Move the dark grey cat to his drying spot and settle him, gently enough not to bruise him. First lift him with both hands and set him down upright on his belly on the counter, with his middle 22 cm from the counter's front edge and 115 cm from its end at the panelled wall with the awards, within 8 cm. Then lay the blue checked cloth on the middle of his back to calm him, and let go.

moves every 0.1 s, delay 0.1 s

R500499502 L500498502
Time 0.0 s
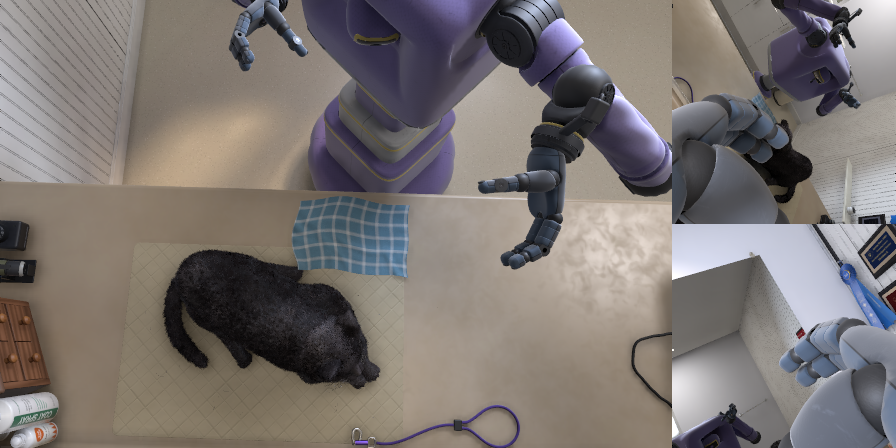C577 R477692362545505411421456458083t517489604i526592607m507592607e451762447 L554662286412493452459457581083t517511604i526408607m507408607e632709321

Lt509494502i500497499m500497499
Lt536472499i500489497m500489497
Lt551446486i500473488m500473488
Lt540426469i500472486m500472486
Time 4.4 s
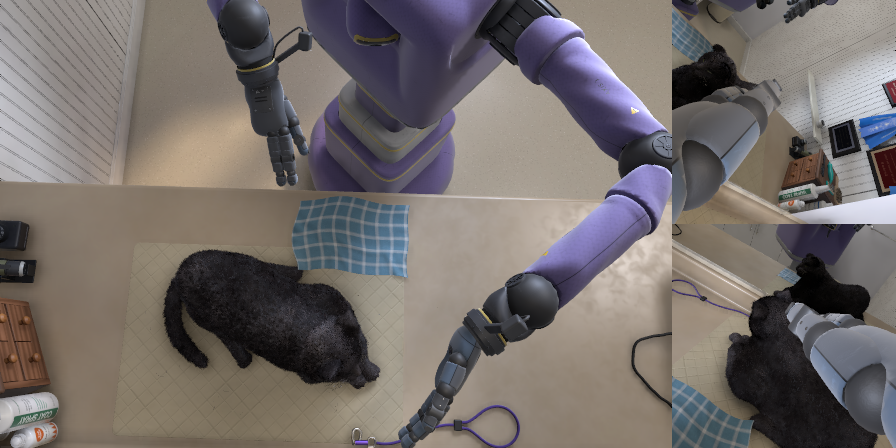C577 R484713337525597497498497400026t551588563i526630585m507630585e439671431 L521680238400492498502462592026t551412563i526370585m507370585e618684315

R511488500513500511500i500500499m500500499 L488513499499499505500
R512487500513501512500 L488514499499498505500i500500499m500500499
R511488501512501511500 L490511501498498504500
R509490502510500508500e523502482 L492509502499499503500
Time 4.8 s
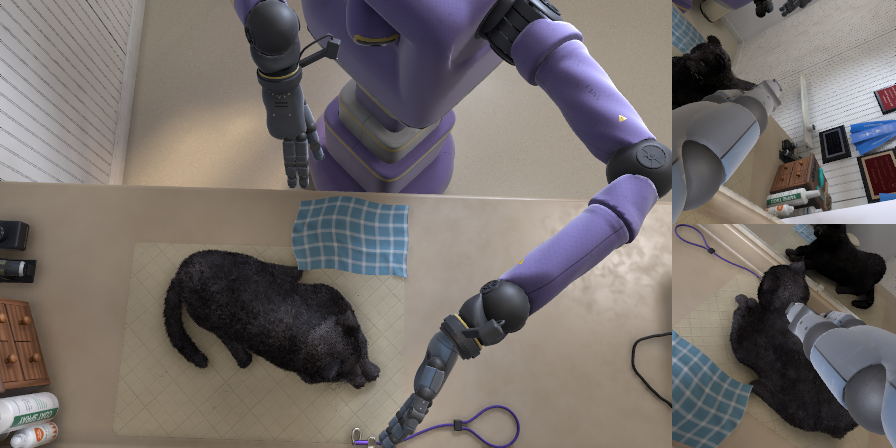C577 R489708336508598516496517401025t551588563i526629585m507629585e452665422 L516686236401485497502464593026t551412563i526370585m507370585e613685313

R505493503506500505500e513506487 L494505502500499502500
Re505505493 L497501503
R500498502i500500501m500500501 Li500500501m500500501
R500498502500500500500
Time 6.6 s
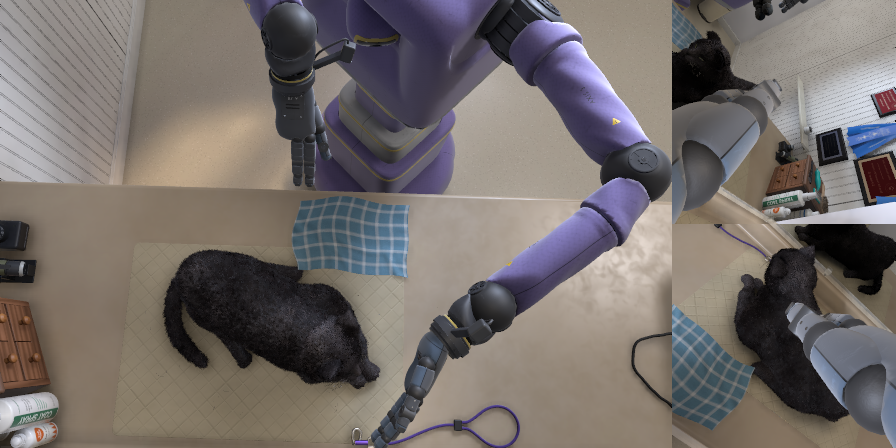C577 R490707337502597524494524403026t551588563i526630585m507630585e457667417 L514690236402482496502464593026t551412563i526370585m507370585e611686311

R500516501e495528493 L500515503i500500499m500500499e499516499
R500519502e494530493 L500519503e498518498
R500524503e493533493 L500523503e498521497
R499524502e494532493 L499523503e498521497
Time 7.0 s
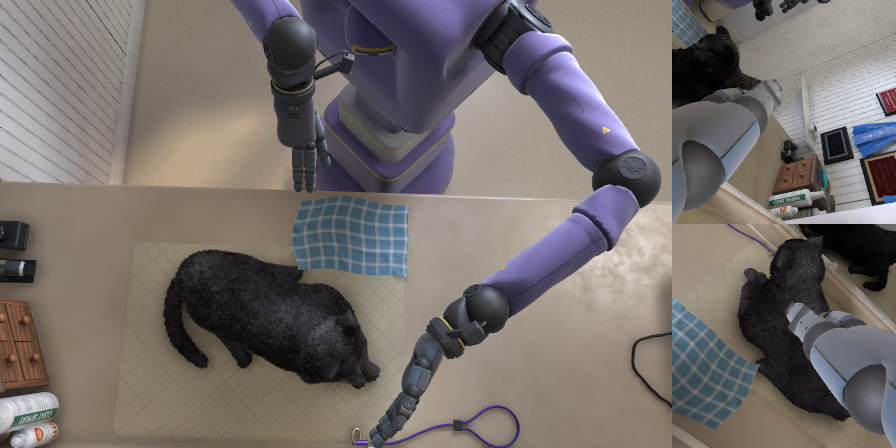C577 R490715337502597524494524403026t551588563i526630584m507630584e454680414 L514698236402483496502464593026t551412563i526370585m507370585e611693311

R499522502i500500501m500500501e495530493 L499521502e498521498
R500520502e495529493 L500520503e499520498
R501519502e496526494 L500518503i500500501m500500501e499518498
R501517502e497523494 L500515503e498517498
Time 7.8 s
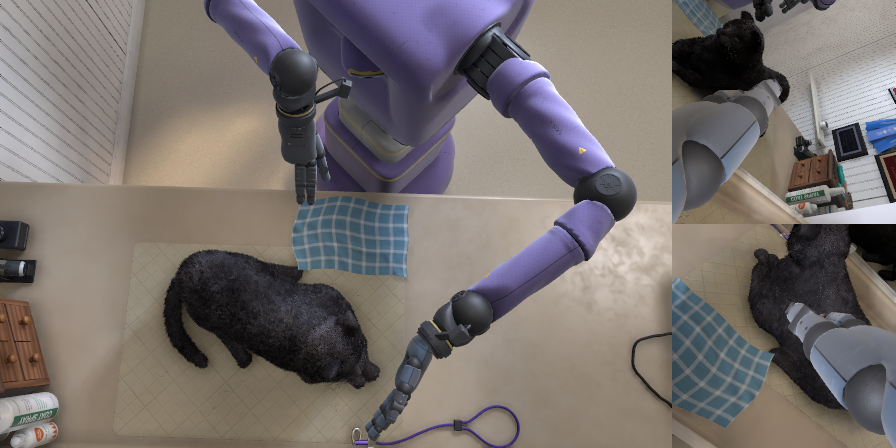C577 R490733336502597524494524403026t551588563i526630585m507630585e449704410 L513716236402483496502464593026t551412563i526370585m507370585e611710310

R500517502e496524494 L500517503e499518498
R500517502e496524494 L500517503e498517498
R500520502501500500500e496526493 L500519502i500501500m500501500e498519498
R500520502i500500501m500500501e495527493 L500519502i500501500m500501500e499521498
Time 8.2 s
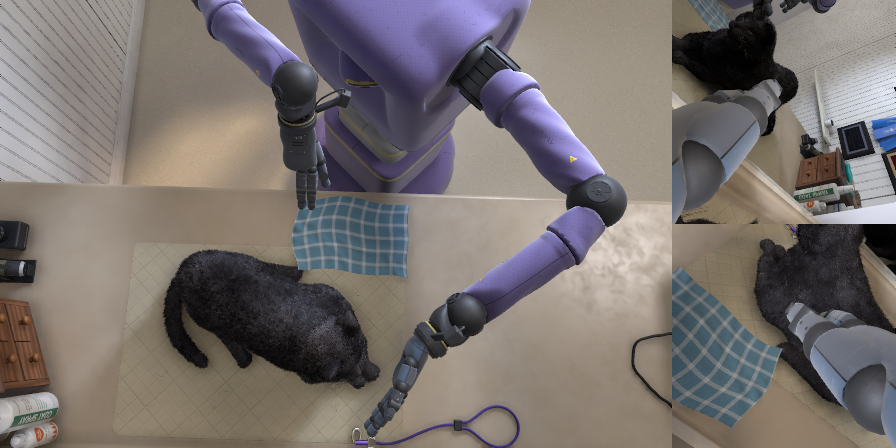C577 R490743336502597524494524403026t551588563i526630584m507630584e446714408 L513726236402483496502464593027t551412563i526370584m507370584e611717309

R500520501e495527493 L500519503501500500500e499521498
R500520502e494527493 L500519503e499520498
R500521502e494528493 L500520503i500500501m500500501e499521497
R500518502e495525493 L500517503i500499500m500499500e499519497
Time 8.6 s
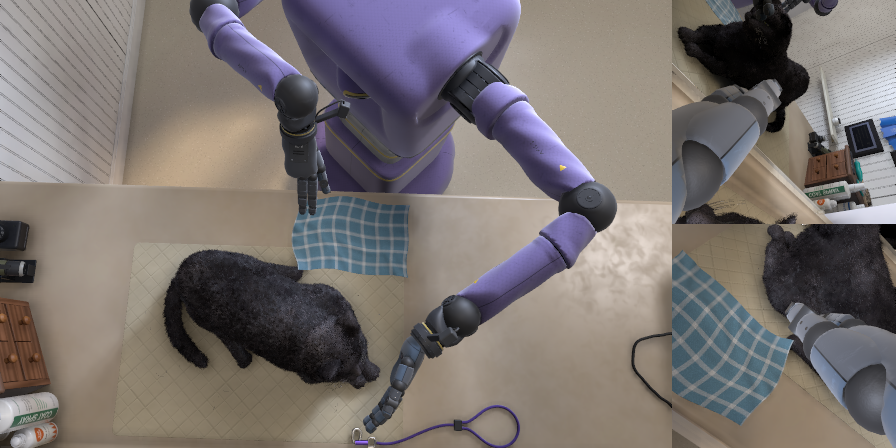C577 R490753336502597525494525403026t551588563i526630585m507630585e444726405 L513736235402483495502463593026t551412563i526371584m507371584e611726309

R501517502i500500499m500500499e495523493 L500516503e499518498
R501518502e495525493 L500517503e498519498
R500520501e494528492 L500519502e499521498
R500520501e495528492 L500519503e499522498
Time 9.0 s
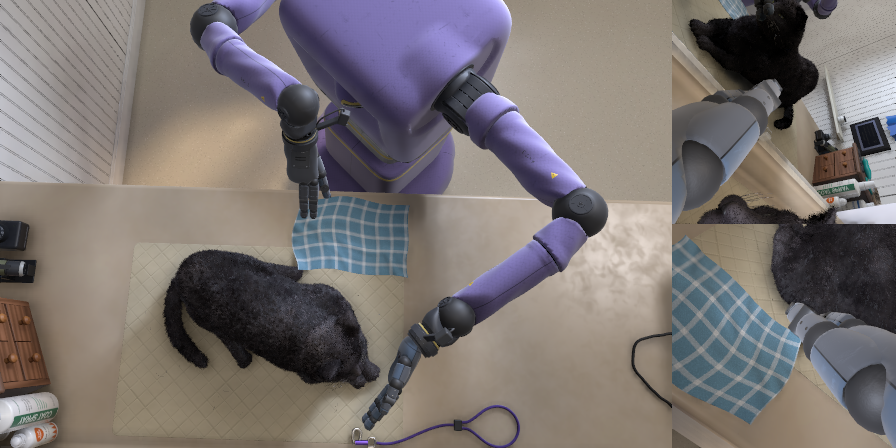C577 R490761336502597525494525403026t551588563i526630585m507630585e441737402 L513744235402483495502463593027t551412563i526370584m507370584e611733309

R501520502e494529491 L501520503i500500499m500500499e500523498
R501520502i500500501m500500501e494529491 L501519503e499523498
R500520502e494528491 L501519503e499522498
R500519503e495529491 L500518503e499522498
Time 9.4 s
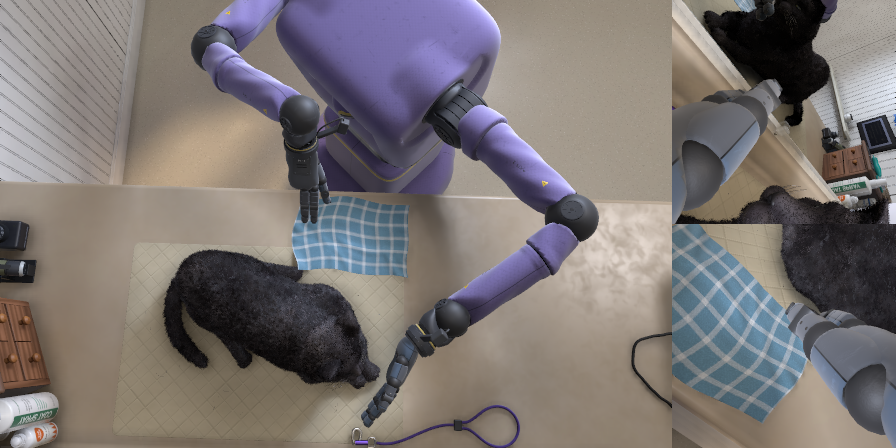C577 R490771336502597525494525403026t551588563i526630584m507630584e439749398 L513754236402483495502463593027t551412563i526370584m507370584e611742308

R501516502e496526491 L501515503e499521498
R501514502499500500500i500500499m500500499e497524491 L501512503e499519499
R501510502i500501499m500501499e498520492 L501508503499500501500e499515499
R501505503i500500499m500500499e500514494 L501504503e499510499
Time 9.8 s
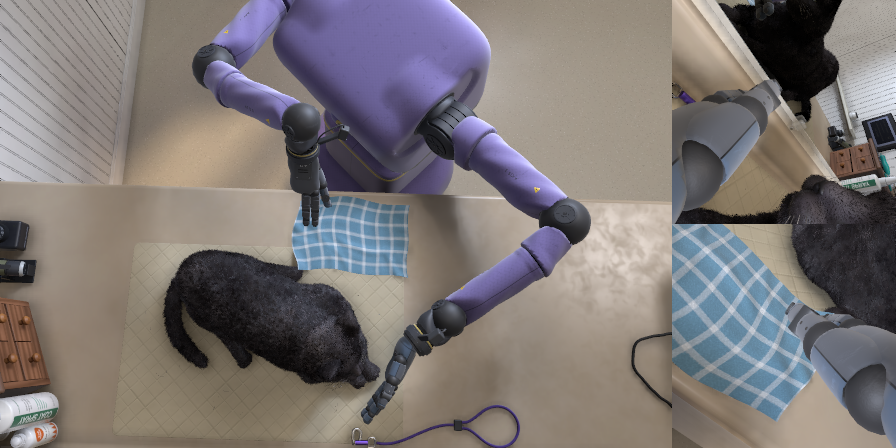C577 R490779337502597524494524403026t551588563i526630585m507630585e437760394 L513762236402483495502463593027t551412563i526369584m507369584e612750309

Re501508496 L502500504e500505499
Le499503498
hold
R500500501
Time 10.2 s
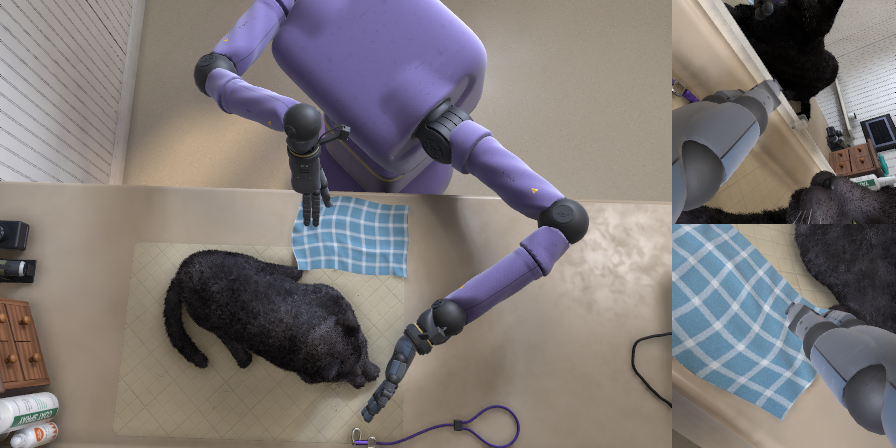C577 R490780337502597524494524403026t551588563i526630584m507630584e437764393 L514762237402482495502464593027t551412563i526369584m507369584e612752309

Ri500500501m500500501 L500499501
hold
hold
hold
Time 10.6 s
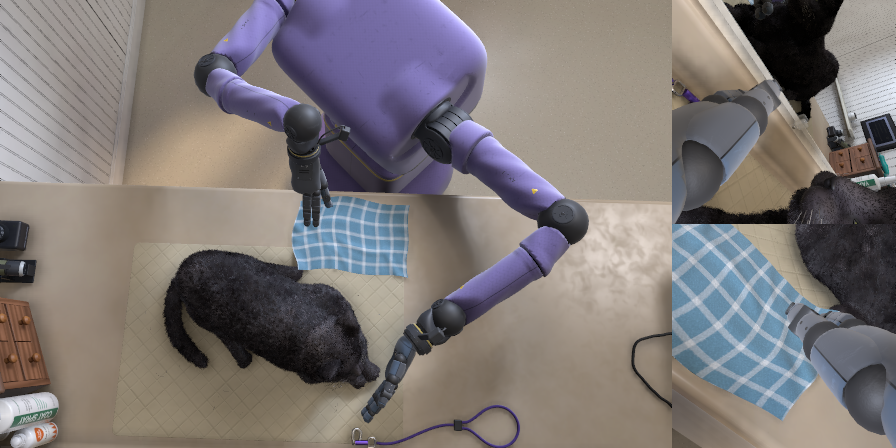C577 R490780337502597524494524403026t551588563i526630585m507630585e437764393 L514763236402482495502464593027t551412563i526369584m507369584e612752309

hold
Ri500500499m500500499
hold
R500500501
R501507501
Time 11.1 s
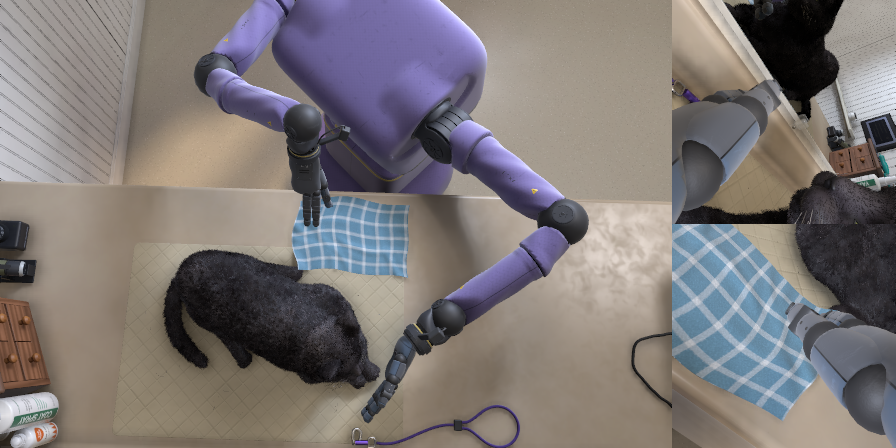C577 R490780337502597524494524403026t551588563i526630584m507630584e437764393 L514763236402482495502464593027t551412563i526369584m507369584e612752309

R502515500
R502520499i500500501m500500501
R503523499
R503520500
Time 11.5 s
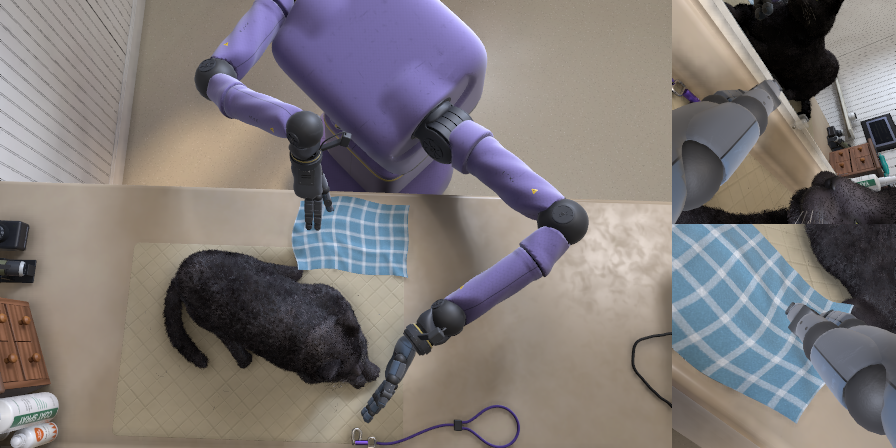C577 R491788336502597524494524403026t551588563i526630584m507630584e436767392 L514763236402482495502464593027t551412563i526369584m507369584e612752309

R502516500
R501511500i500500499m500500499
R501508501i500501499m500501499
R501504501i500500499m500500499
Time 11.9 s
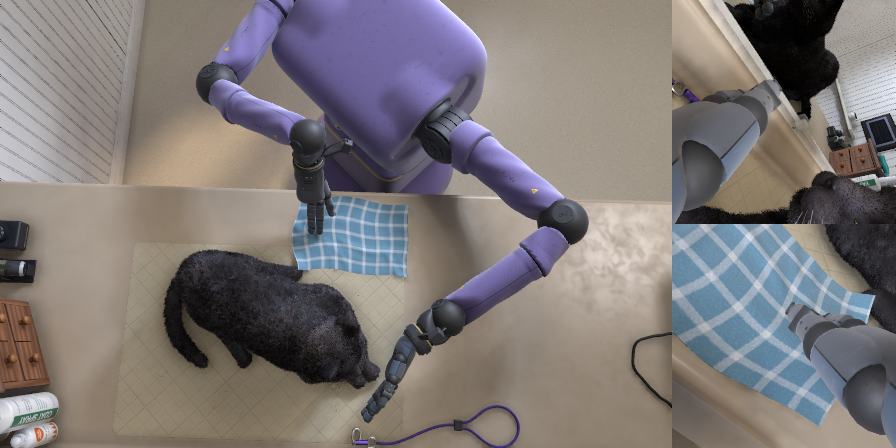C577 R492795336502597524494524403026t551588563i526630585m507630585e436772392 L514763236402482495502464593027t551412563i526369584m507369584e612752309

R500502501
R496502502i500499501m500499501
R491501503
R486500504i500499502m500499502
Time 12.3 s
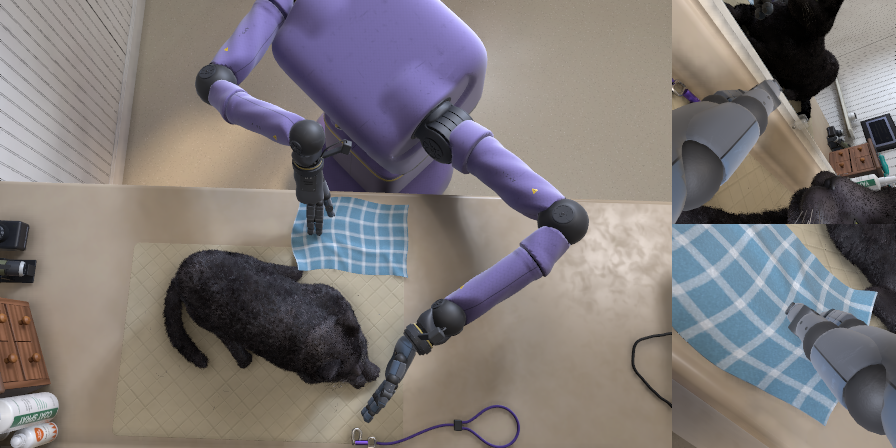C577 R491796336502597523494523403027t551588563i526631583m507631583e435773392 L514763236402482495502464593027t551412563i526369584m507369584e612752309

R482500505i500498503m500498503
R477501506
R474501506
R476501506i500497503m500497503
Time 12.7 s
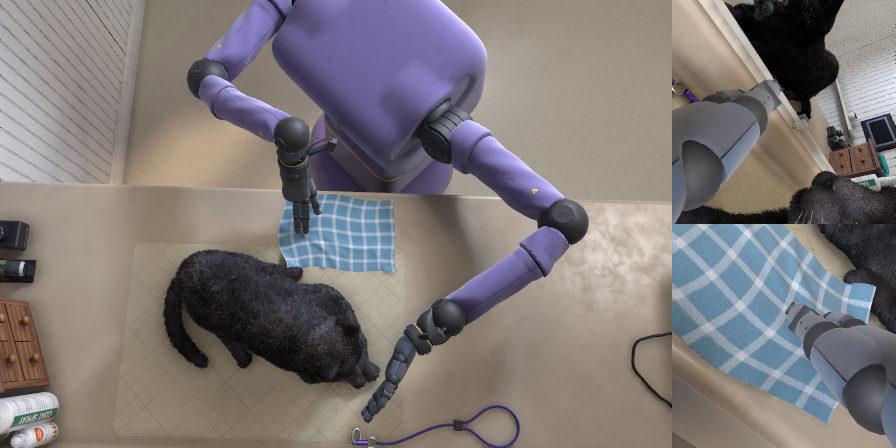C577 R484796337502597523495523403027t551588563i526631583m507631583e430775396 L514763236402482495502464593027t551412563i526369584m507369584e612752309

R481500505
R489493504
R496485503i500498503m500498503
R500474502i500500501m500500501
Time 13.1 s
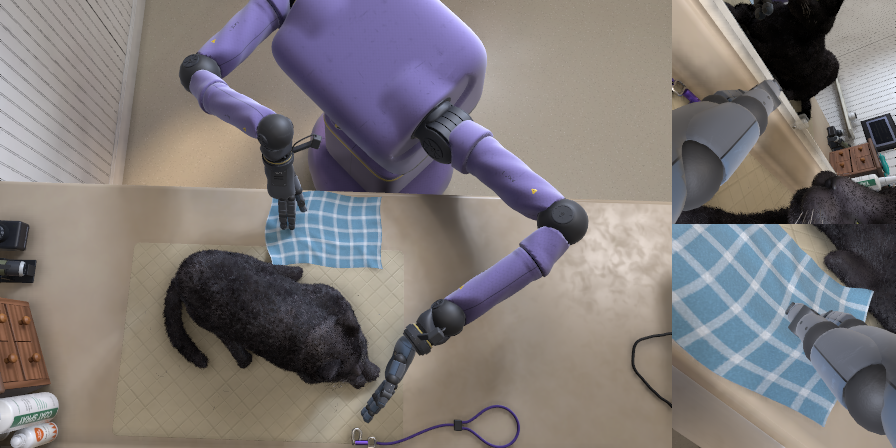C577 R476794338502597523494523403024t551588563i526628586m507628586e425775399 L514763236402482495502464593027t551412563i526369584m507369584e612753309

R500467502i500501499m500501499
R500476502i500501498m500501498
Ri500502498m500502498
R500498501
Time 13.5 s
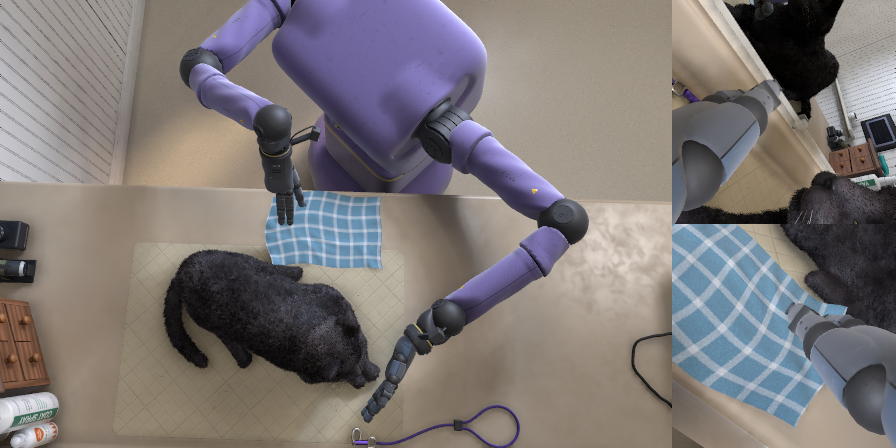C577 R476784338502597524494524403025t551588563i526629585m507629585e428769398 L514763236402482495502464593027t551412563i526369584m507369584e612752309

hold
hold
Rt509494504i500496504m500496504
Rt519473517i500485513m500489511
Rt513448532i500475518m500474519
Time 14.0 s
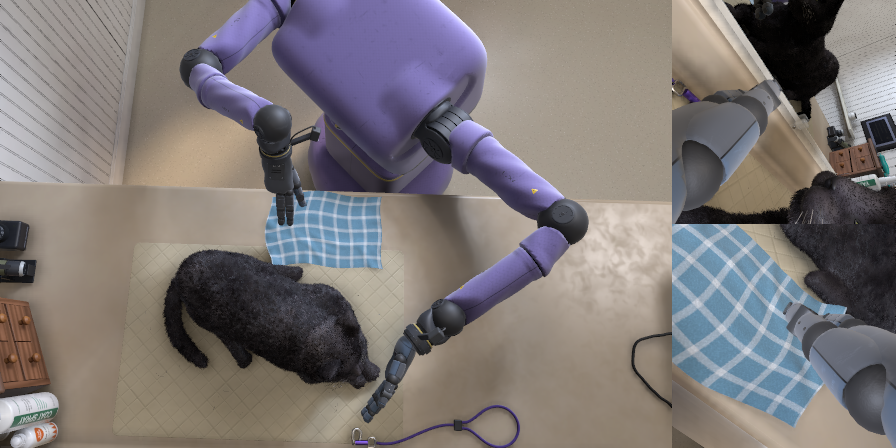C577 R476784338502597524494524403027t555586565i526628587m507628587e428768398 L514763236402482495502464593027t551412563i526369584m507369584e612752309

Rt486427539i500467518m500472517
Rt453424528i500474511m500474511
Rt455447514i500484505
Rt467469500
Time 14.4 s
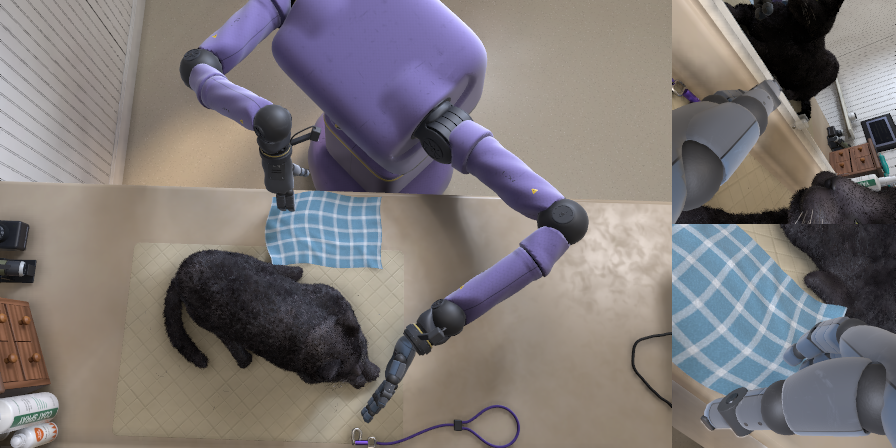C577 R476784338502597524494524403071t541509607i526596606m507596606e428768398 L514763236402482495502464593027t551412563i526369584m507369584e612752309

hold
R499499501t493501499i500494500m500494500
R488498500500500496500t496514501i500487500m500487500e491497508 L500499504
R474497498501501492500t498514501e482493518 L499500505
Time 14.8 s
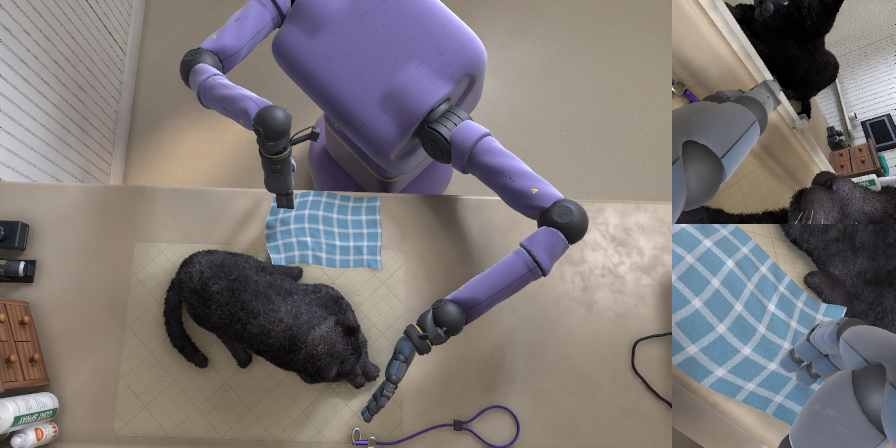C577 R476784338503597524495524403081t518493605i526590607m507590607e428768398 L514763236402482495502464593027t551412563i526369584m507369584e612752309

R461496495500503487500t499506500i500488500m500488500e479496521 L497501507
R456496491499504484500t500504500i500495500m500495500e481508519 L497502508
R455498488497505483500t500501500i500499500m500499500 L498502508
R458497486496506484500t500507500i500497500m500499500 L498502507e495494499
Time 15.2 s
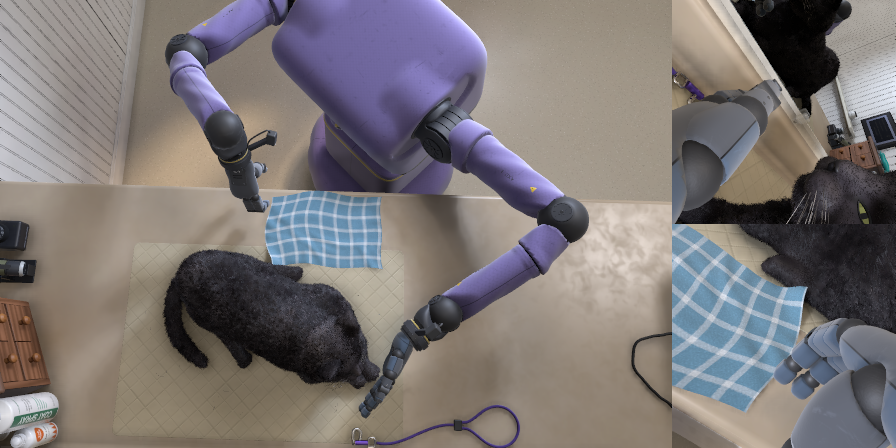C577 R459783334524594523495525403058t517504606i526577607m507577607e419768407 L512764239402482495502464593027t551412563i526369584m507369584e611750310

R461497485496508485500t500501500i500498500m500498500 L498502507e494495499
R464497485495509485500t500506500i500495500m500497500 L498501507499500501500e494496498
R466498484494509486500t500498500i500499500m500499500 L498501506
R468497484494509487500 L498500507
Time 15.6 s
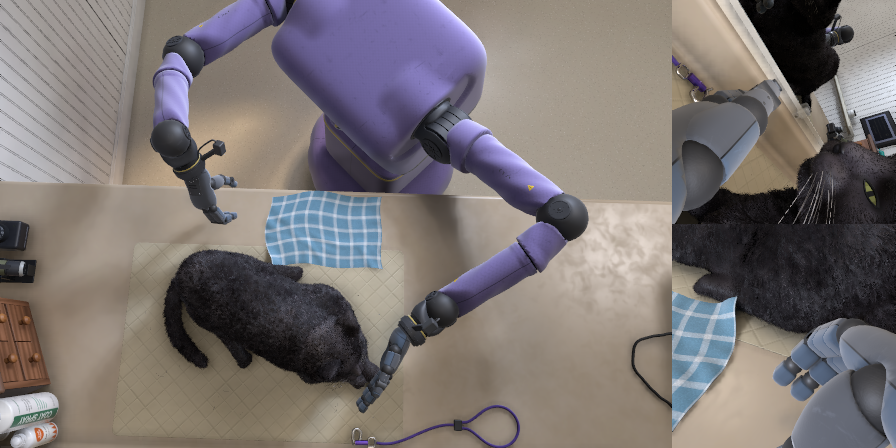C577 R442782327547587513489520403051t517508606i526575607m507575607e416774410 L511766241402481495502465594027t551412563i526369584m507369584e610747310

R471498483494510487500 L498500506
R472498482493511487500 L497501506
R474499482493511487500 L497501506
R476499482493511488500 L498500506
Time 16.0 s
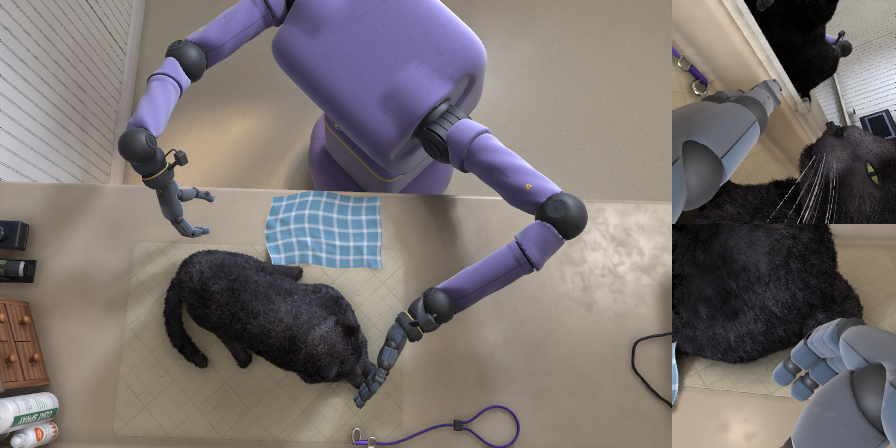C577 R430781318565576497478515404054t517506606i526575607m507575607e416778409 L510767243402481495502465594027t551412563i526369584m507369584e609745310

R478498482493511489500 L498500506
R479498482493512488500 L498500506
R481499481493512488500 L497500506
R482498481493512489500 L497501507
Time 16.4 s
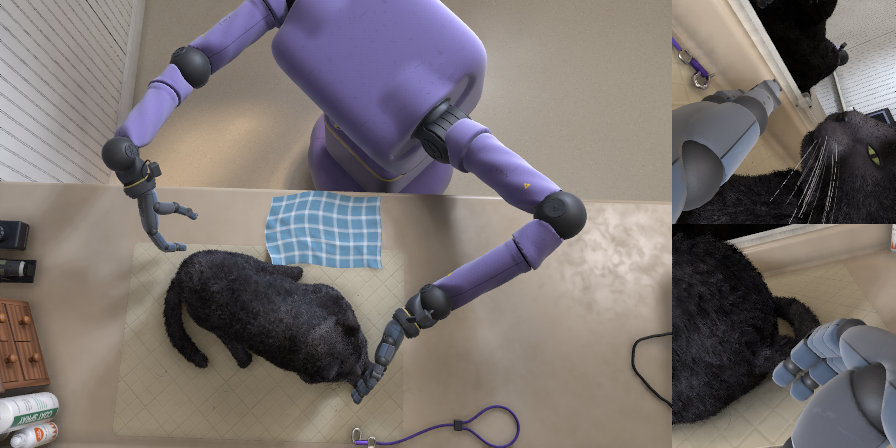C577 R420781308575562478464511407054t517506606i526575607m507575607e418780406 L509768245402481495502465594027t551412563i526369584m507369584e608744310

R485498481492512489500 L497501507500500501500
R487498482492512489500 L497501506
R490500481493512489500 L496500507
R494500481493513490500 L495500507499499500500
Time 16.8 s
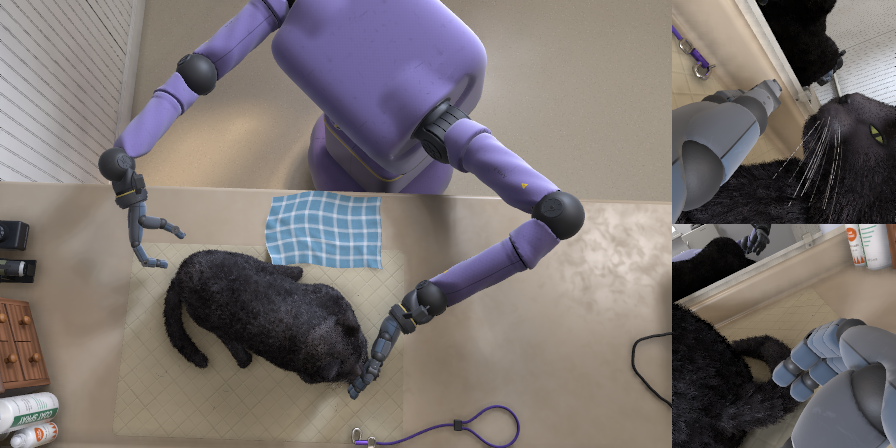C577 R413780298579545458449508414054t517506606i526575607m507575607e422781403 L507769247402480495503465594027t551412563i526369584m507369584e606743310

R503502483494511492500 L495501507
R512503486496507494500 L494501508500500500500
R515503491498504497500 L495499506
R513502496e502504499 L497498504
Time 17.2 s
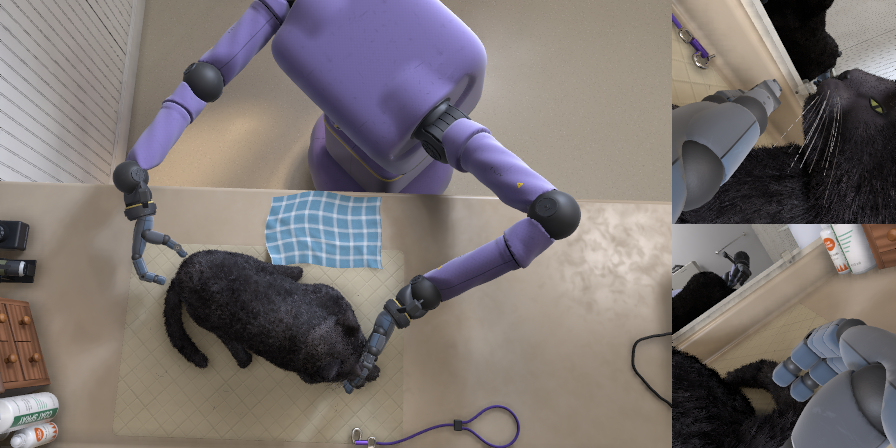C577 R415781290577533445439508421054t517506606i526575607m507575607e425785400 L504770249402480495502465594027t551412563i526369584m507369584e603740310

R508501500e501501499
Re501499498
L500498501
hold
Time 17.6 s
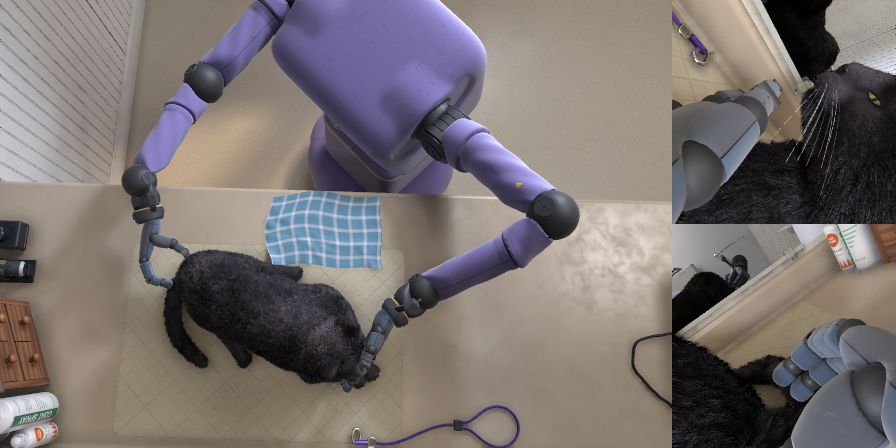C577 R418782289576532444439508421054t517506606i526575607m507575607e425787400 L504770250402480495502465594027t551412563i526369584m507369584e602739310

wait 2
L501497502
L501496503
R502498503
hold
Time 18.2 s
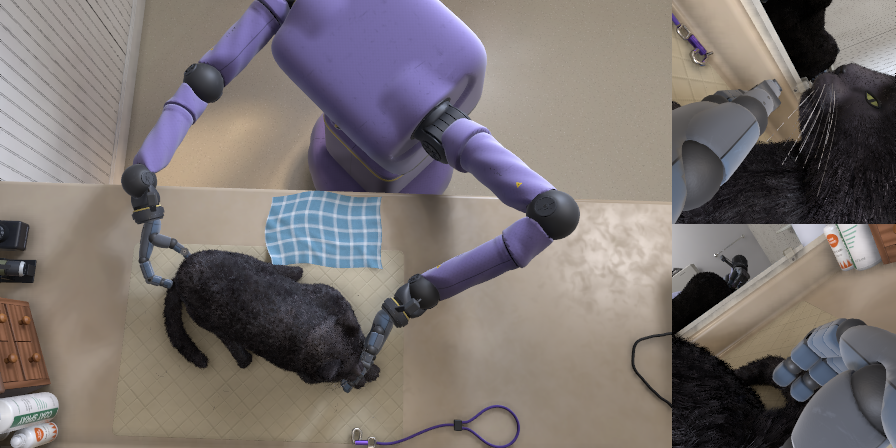C577 R418782289576532444439508421054t517506606i526575607m507575607e425787400 L504769250402480495502465594027t551412563i526369584m507369584e602739310

R501499503 L501498502
hold
R502499502 L499498503
R509501499 L492499505
R517503495 L485500507
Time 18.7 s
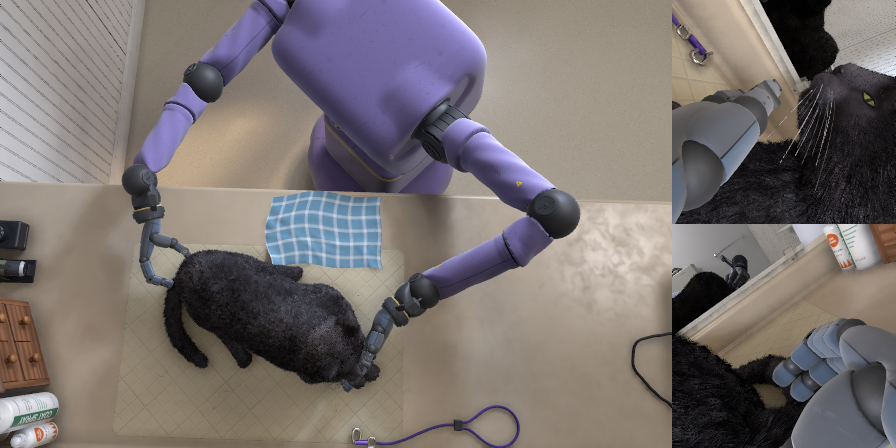C577 R418782289576532444439508421054t517506606i526575607m507575607e424787401 L504769250402480495502465594027t551412563i526369584m507369584e602739310

R520504494 L482500508
R520504495499500500500 L483500508
R520501494 L485500508
R516499495t505502500 L485500509m500501501
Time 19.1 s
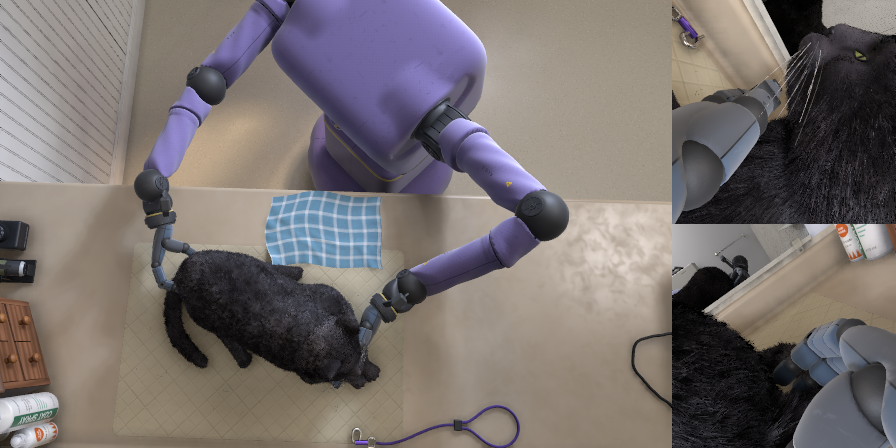C577 R425784286576532444439508421056t512504605i526576607m507576607e426790400 L498770252402480494501466594029t551412563i526368582m507368582e595736308

R512498496t509503501 L486500509m500502503
R511497497t509505502i500497500m500498500 L486499509m500504505
Rt508509502i500494500m500496500 Lm500505506
R511497496t508513501i500491499m500495500 Lm500505507
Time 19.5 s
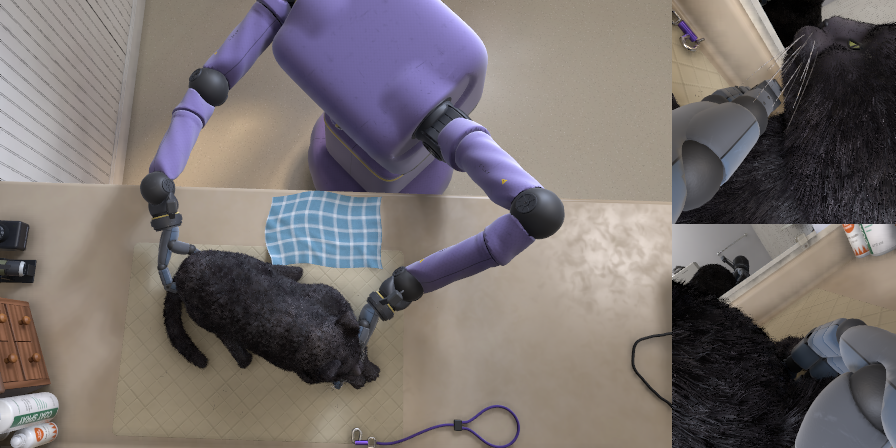C577 R427785286576532444439507421058t509503604i526576607m507576607e426790399 L496770252402483492498467594031t551412563i526366578m507366578e592733309

R511497496499501499500t508516501i500489499m500494500 L487497508i500504506m500506507
L488495509m500506508
Rt509514501i500491499m500496500 L487493509m500507508
Rt509512501i500493499m500497500 L487492510m500508509
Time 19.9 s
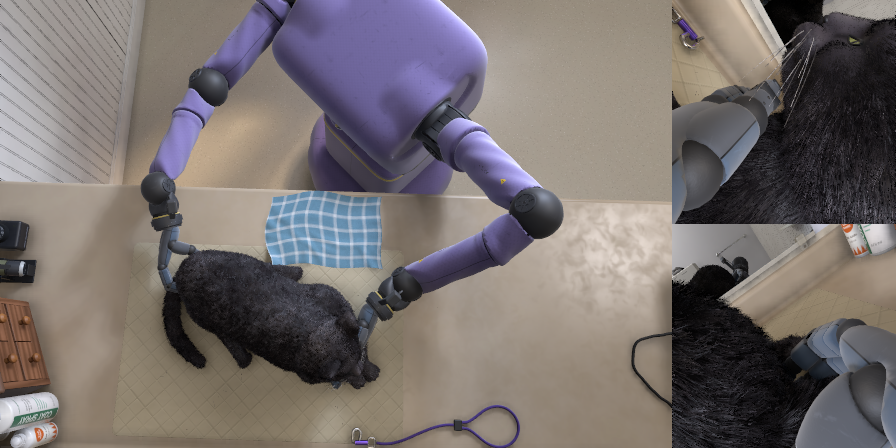C577 R427785286576532443438508422055t508503605i526575607m507575607e426791399 L496770252402483492498466594030t551412563i526367580m507367580e592733309

R512496497t509510501i500495500m500498500 L486491510m500508510
Rt509509501i500496500 L486489510m500509510
Rt509508502m500499500 L486488511i500503504
R512495497t509506502i500497500 L486486511m500510511
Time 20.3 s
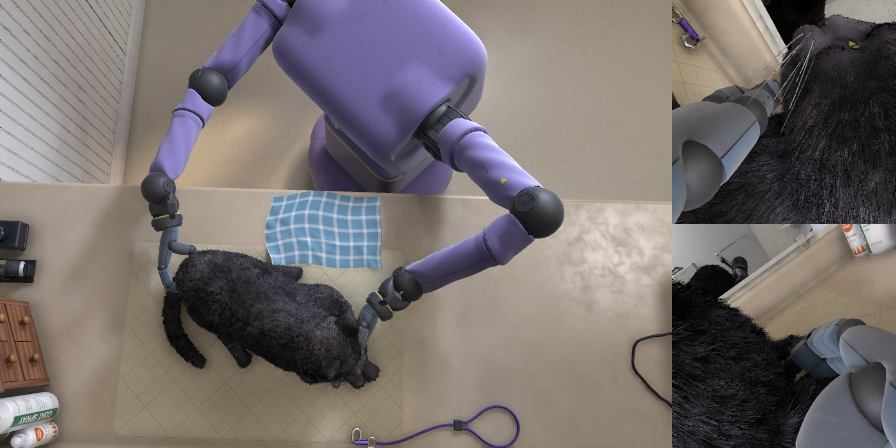C577 R427785285576532443438508422056t508503604i526575607m507575607e426791400 L496770252402483491498465594029t551412563i526367581m507367581e592732309

R512492497t509505502i500498500m500499500 L485482511m500510511
R513489497t509507502i500497500 L485478511
R513486497t510511502i500495500m500498500 L486478511m500511512
R513483497t510515501i500492499m500496500 L487479511
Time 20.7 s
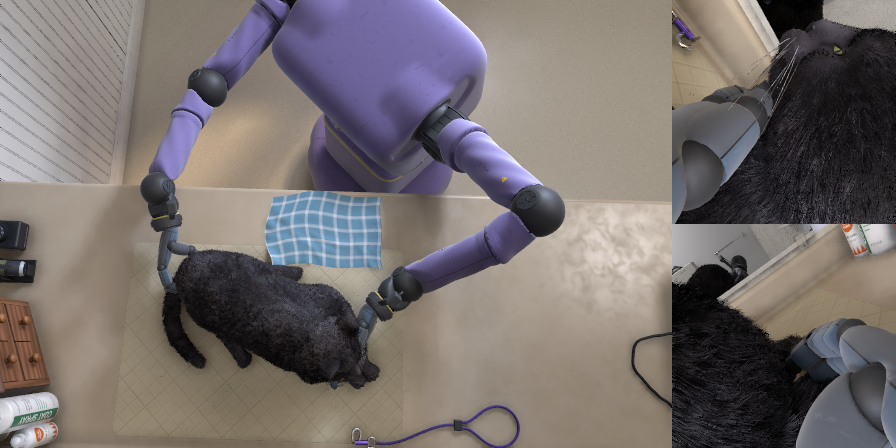C577 R427785285576532443438508422057t506502604i526575607m507575607e426790400 L496767252402482492498464593029t550412563i526368581m507368581e592731310

R514479498t511517501i500491499 L487478512t500500501m500512512
R514475498t512518501i500490499m500495500 L487475512m500512513
R516471498t513515502i500490499m500495500 L488476511t502501501m500513513
R517468498t513513502i500490499 L490477508t504501500
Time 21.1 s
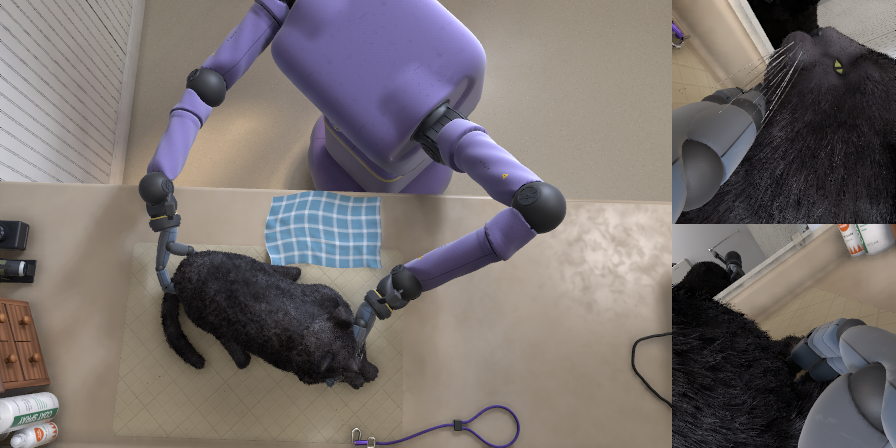C577 R426784285575534443437511423056t503505604i526577607m507577607e426788399 L494763253402480492500464593024t547410563i526371586m507371586e593730312

R517466499t513511502m500494500 L490475507t505502500m500509508
R517465500t513513502i500487499m500492500 L490472508t506502500m500508508
R518462500t513517500i500484498m500490499 L491468510t507503500i500498498m500509508
R520462501t514520500i500481498m500488499 L491468511t504502500m500509509
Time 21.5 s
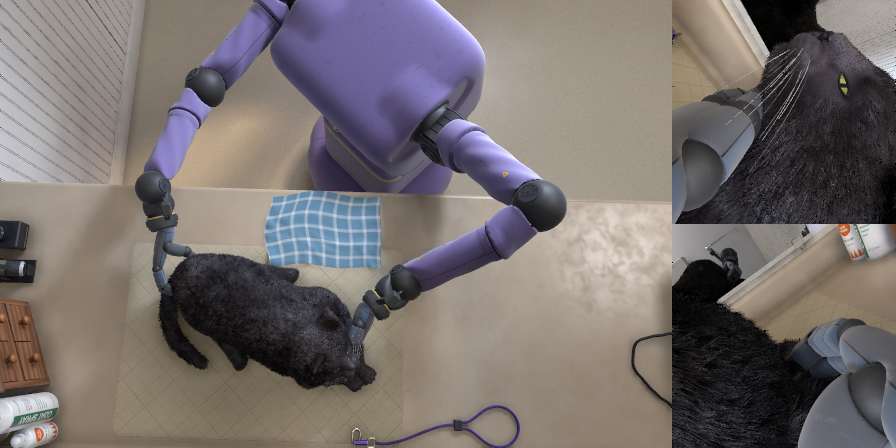C577 R426779284575534443437512423057t502506604i526579607m507579607e427785398 L494760252403479492501463593024t548410563i526371585m507371585e593729313

R520468501t517529498i500475496m500485499 L491472510t508503501
Rt520532498i500473495m500483498
hold
Rt524527501i500477496m500486499 Lt511505501i500501501m500511510
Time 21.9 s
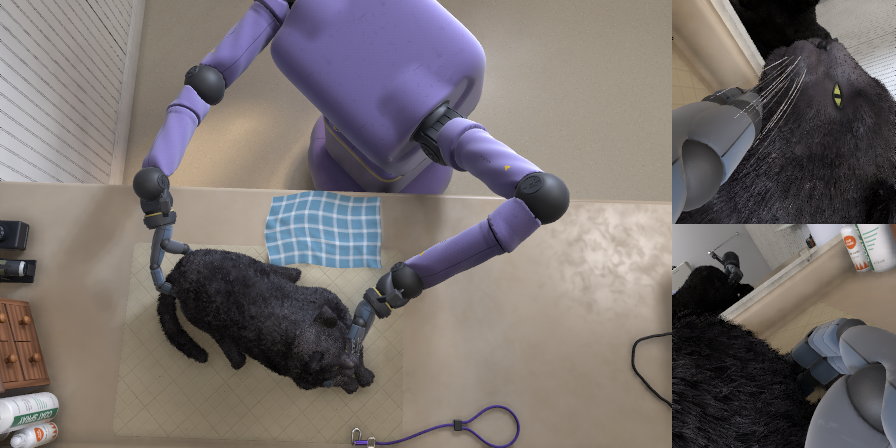C577 R426774284575534443437510423055t491508600i526578606m507578606e427782398 L494756253403479492501461592025t546409563i526369584m507369584e594727316

R518477501t524520503i500481497m500489499 L491480510t510504501m500511510
R519470504t525513505i500486499m500491500 L492474512t511505501e494496500
R520463506t525509505i500489499m500493500e504482497 L493467514t512506501i500501501m500511511e498496503
R520458507t526507506i500490500m500494500e503477498 L494462515t511505501
